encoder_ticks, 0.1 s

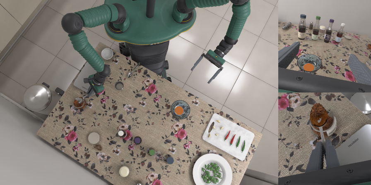R joints 60 47 42 130 64 -52 141, 417 -452 871, 23 -52 -82, -91 -41 0, 8. L joints 51 37 7 130 80 73 13, 451 229 1020, 63 -74 -26, -76 -65 -1, 110. Torso joints 654. Base. Camera 759 -187 2224, -21 4 -98, 16 99 0
2734,2584,2527,3532,2774,1460,3649,8,2629,2467,2124,3531,2963,2878,2197,110,654,0,0,2048

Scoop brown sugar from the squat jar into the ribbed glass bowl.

2722,2562,2542,3556,2758,1450,3652,0,2629,2467,2124,3531,2963,2878,2197,110,654,0,0,2048
